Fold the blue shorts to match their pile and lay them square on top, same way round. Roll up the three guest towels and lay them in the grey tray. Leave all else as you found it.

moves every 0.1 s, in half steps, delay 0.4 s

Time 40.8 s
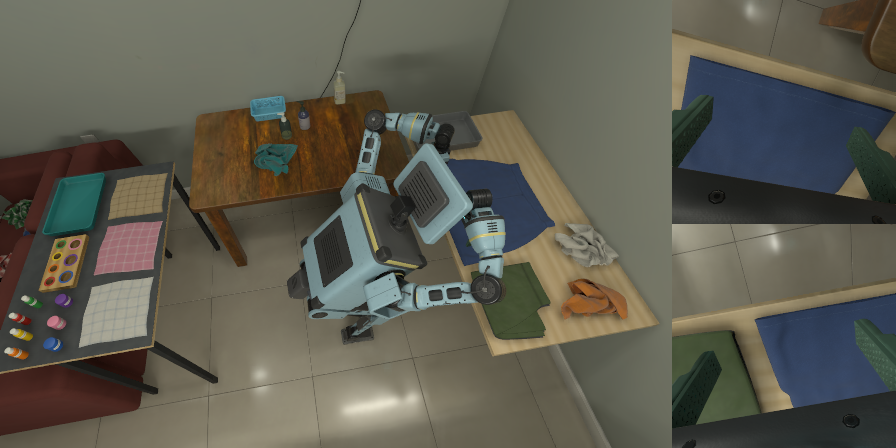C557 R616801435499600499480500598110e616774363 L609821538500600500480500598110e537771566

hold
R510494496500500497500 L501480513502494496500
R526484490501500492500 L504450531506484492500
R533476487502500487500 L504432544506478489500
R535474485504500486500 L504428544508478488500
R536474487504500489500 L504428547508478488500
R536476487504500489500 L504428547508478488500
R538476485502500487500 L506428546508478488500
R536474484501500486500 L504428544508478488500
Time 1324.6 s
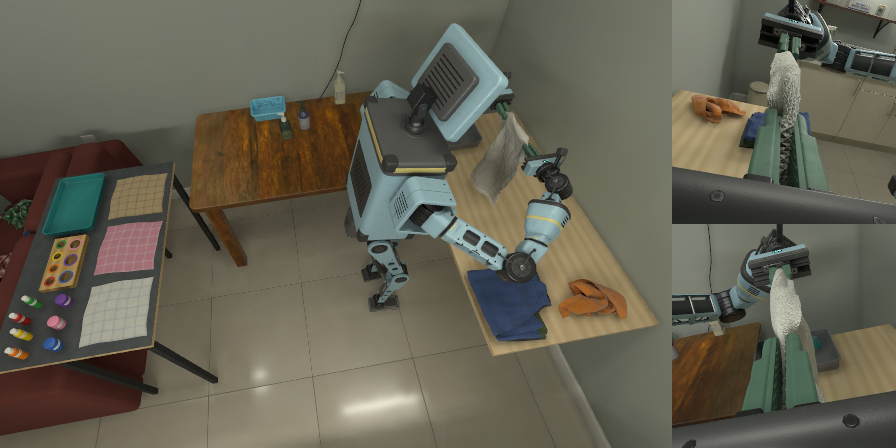C557 R666735487484510598599500516005e634756374 L661735525515511402401500485008e594770607

hold
hold
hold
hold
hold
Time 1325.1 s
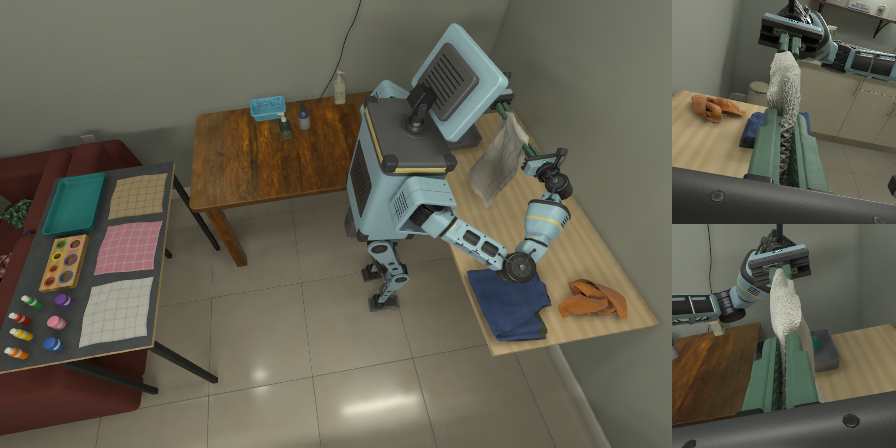C557 R666735487484510598599500516005e634756374 L661735525515511402401500485008e594770607

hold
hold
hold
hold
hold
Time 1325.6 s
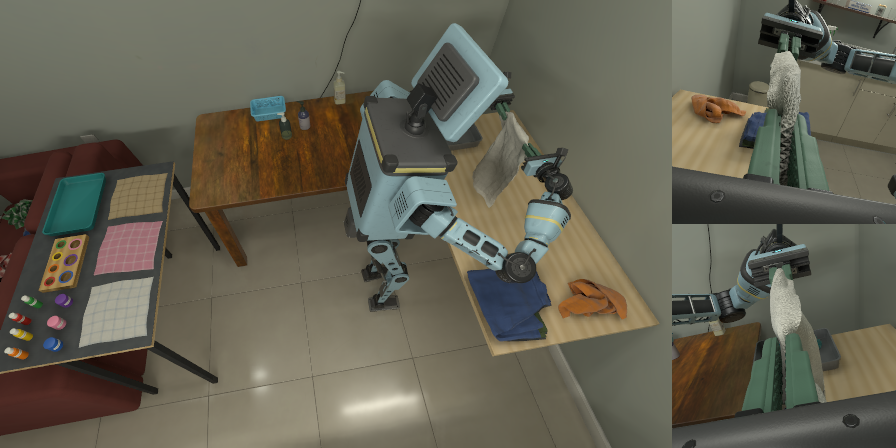C557 R666735487484510598599500516005e634756374 L661735525515511402401500485008e594770607

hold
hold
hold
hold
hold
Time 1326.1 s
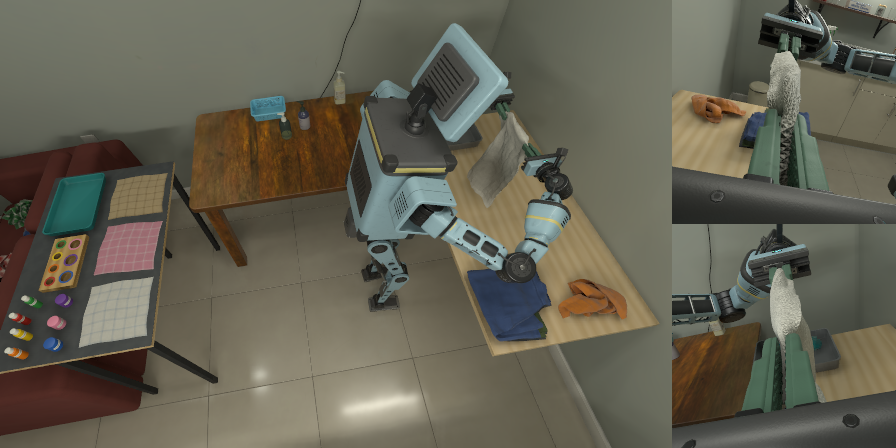C557 R666735487484510598599500516005e634756374 L661735525515511402401500485008e594770607

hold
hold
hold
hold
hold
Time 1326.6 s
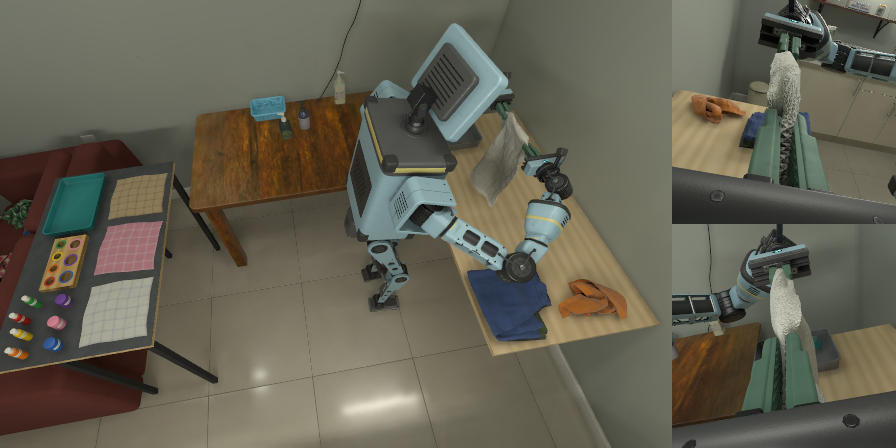C557 R666735487484510598599500516005e634756374 L661735525515511402401500485008e594770607

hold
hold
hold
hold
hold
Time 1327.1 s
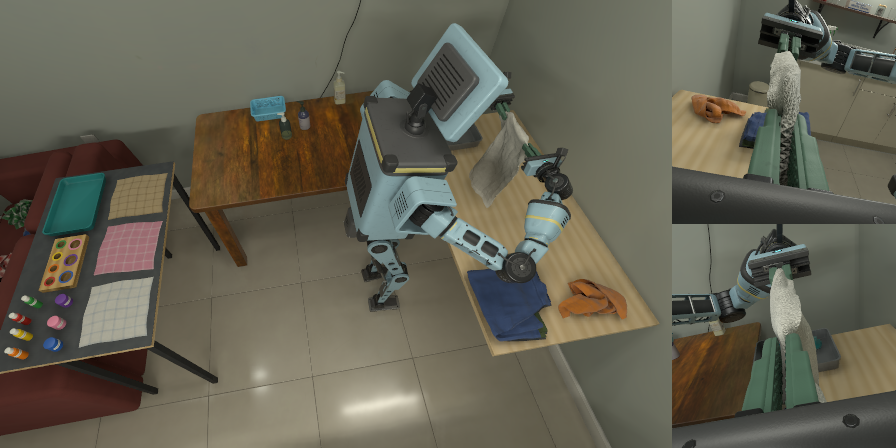C557 R666735487484510598599500516005e634756374 L661735525515511402401500485008e594770607

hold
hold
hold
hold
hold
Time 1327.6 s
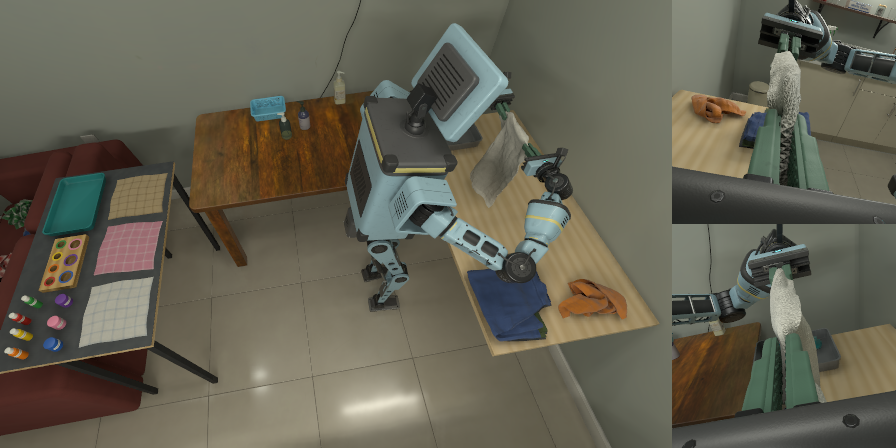C557 R666735487484510598599500516005e634756374 L661735525515511402401500485008e594770607

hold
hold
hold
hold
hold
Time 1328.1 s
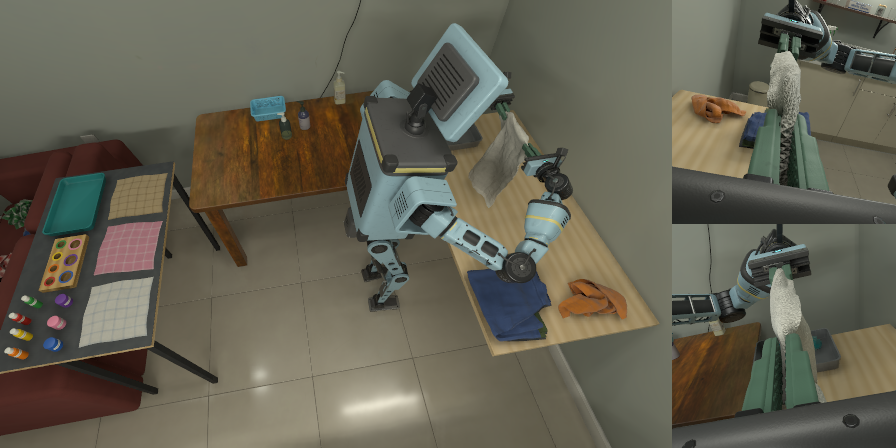C557 R666735487484510598599500516005e634756374 L661735525515511402401500485008e594770607

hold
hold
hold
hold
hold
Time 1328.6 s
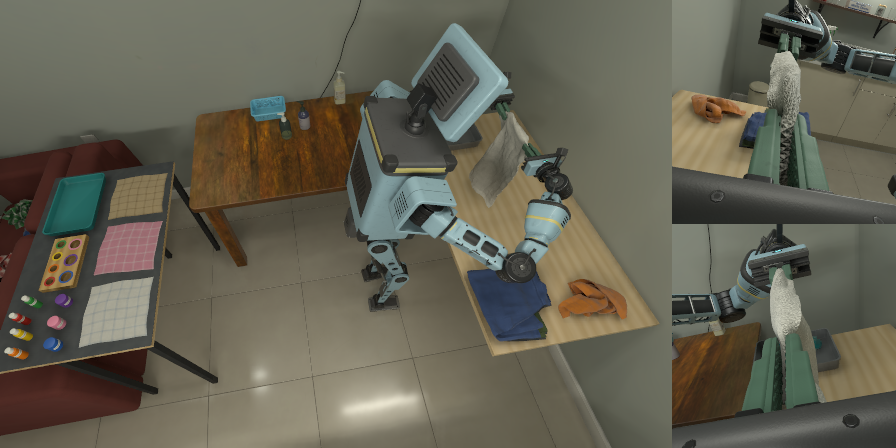C557 R666735487484510598599500516005e634756374 L661735525515511402401500485008e594770607

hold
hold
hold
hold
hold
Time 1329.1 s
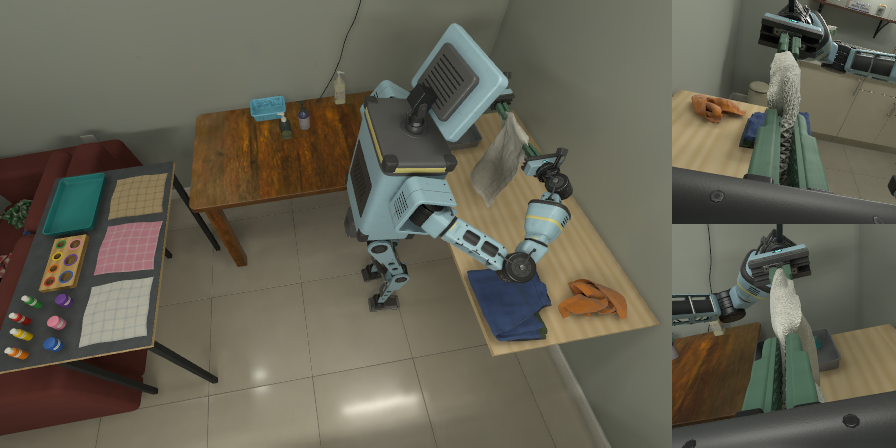C557 R666735487484510598599500516005e634756374 L661735525515511402401500485008e594770607

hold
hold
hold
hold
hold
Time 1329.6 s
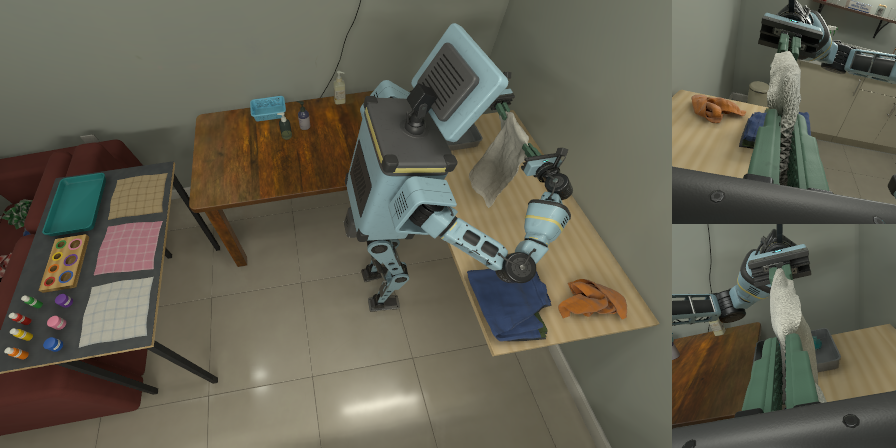C557 R666735487484510598599500516005e634756374 L661735525515511402401500485008e594770607

R499500499500502516500 L500498503494498500500
R499500499501504531500 L500498503492498499500
R499500499502504536500 L500500503490500498500
R501502499502504538500 L501500501490500498500
R501504499502502538500 L501502501492500499500
R500502497503502537500 L500502503493500501500
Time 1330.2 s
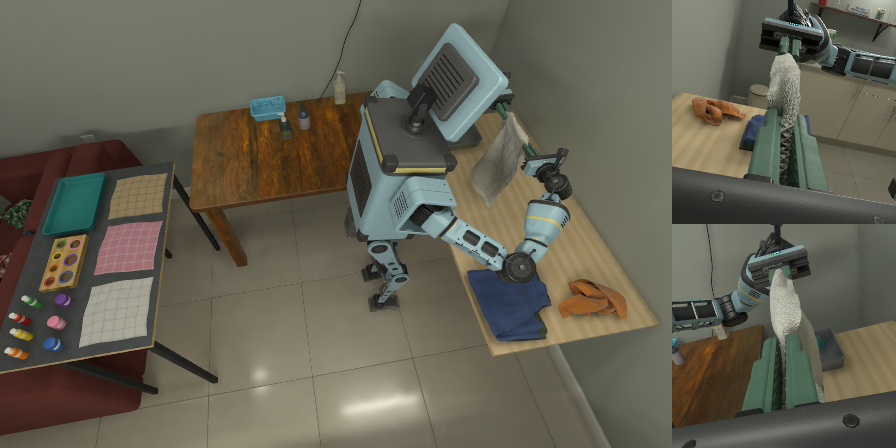C557 R666735487485509598599508515005e633756373 L661735525516509402401500484008e593771607

R500500497503502537500 L500500503489500512500
R501500499503500537500 L499500501487500525500
R503502497503500537500 L501502501488500529500
R503504497502500538500e496498493 L501502501488500529500
R500504497501498537500 L500502503487500530500
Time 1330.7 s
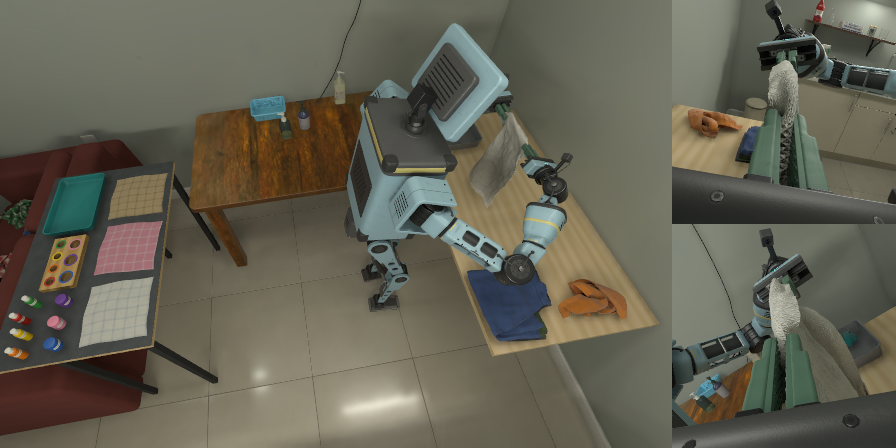C557 R666735488485502599590541513005e632757372 L661735525515501401401498485008e592774606

R500502497502498536500 L499502501488502532500
R501500499501498537500 L500502503491502532500
R501502499498498537500 L500502503492502531500
R500502497495498537500 L500502503494502532500
R500502497495498537500 L500502503494502532500
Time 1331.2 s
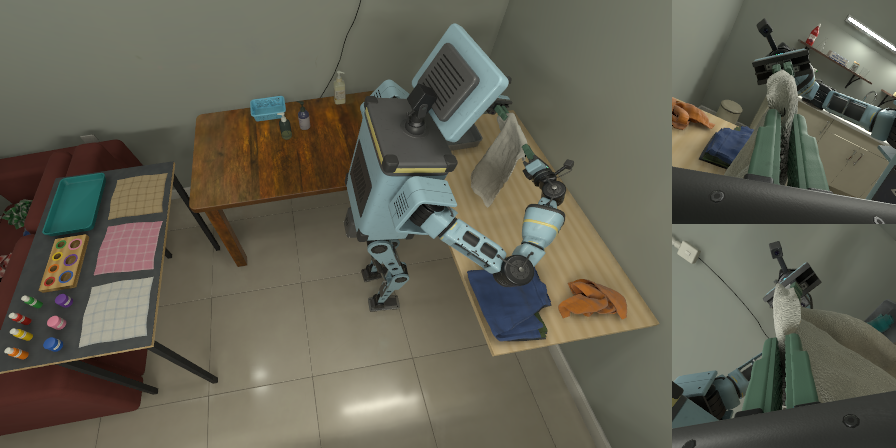C557 R666736487485495599571569514005e632757371 L661736525515494401405470487008e590776606

R500500497495498537500 L500500503495502531500
R501502499495498537500 L501502501497502532500
R501500499494498535500 L501502501495502534500
R502502496495498537500 L500502503494502532500
R500502497495498537500 L499502501495502531500
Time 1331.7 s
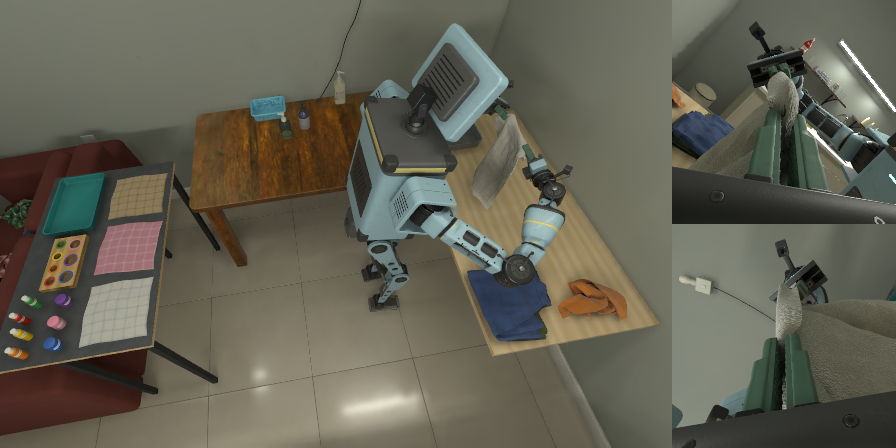C557 R666736487485493599540591513005e632755370 L661736525515492401419441492008e589774608

R500502500495498537500 L499500501495502531500
R501500499495498534500 L500500503495502531500
R500502497495498534500 L501502501494502532500
R500502497495498537500 L501502501495500531500
R499502499495498537500 L499502501495502531500
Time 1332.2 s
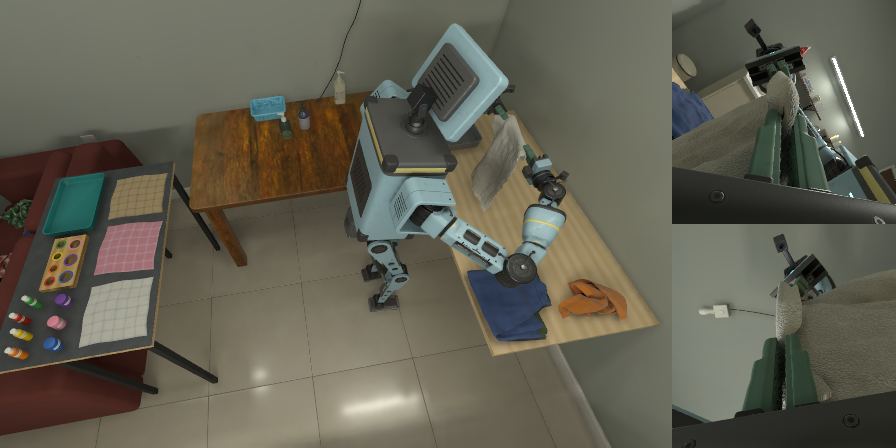C557 R666737487485493599507599508005e632752370 L661737525515492401440420497008e589772610

R500500500495498534500 L499500501495502531500
R501500499495498534500 L500502503495502531500
R501502499495496537500e500482497 L500502503495502531500
R500502497495496537500 L501502501495502531500
R500500497495498537500 L500502500495502531500
